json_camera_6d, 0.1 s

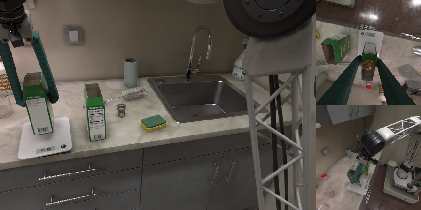R -416 -29 761, -22 60 77, -92 14 -36, 66. Camera 1471, 8 -86 -50
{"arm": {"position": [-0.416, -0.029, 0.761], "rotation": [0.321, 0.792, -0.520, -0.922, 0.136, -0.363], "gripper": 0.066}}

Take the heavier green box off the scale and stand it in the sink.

{"arm": {"position": [-0.415, -0.035, 0.756], "rotation": [0.320, 0.794, -0.516, -0.921, 0.135, -0.364], "gripper": 0.060}}
